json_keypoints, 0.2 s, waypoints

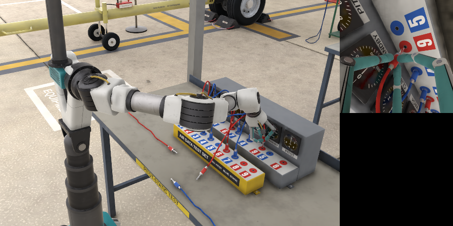R 696 -413 127, 51 9 -85, -52 82 -22, 11, tips 0 -13 199, 7 4 198, -11 9 199. Base. Camera -408 -1311 1020, 49 72 -49, 83 -56 1
{"arm": {"points": [633.7, -424.4, 229.7, 703.5, -425.8, 130.9, 687.5, -400.6, 124.0], "thumb": [0.0, -12.7, 199.4], "index": [6.9, 4.1, 198.3], "middle": [-11.5, 8.7, 199.1]}, "base": [0.0, 0.0, 0.000]}

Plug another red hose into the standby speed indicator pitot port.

{"arm": {"points": [632.1, -425.2, 221.4, 699.0, -422.3, 121.3, 688.5, -405.9, 116.8], "thumb": [0.0, -7.7, 198.0], "index": [2.8, 2.0, 196.9], "middle": [-5.6, 3.3, 196.6]}, "base": [0.0, -0.1, 0.000]}
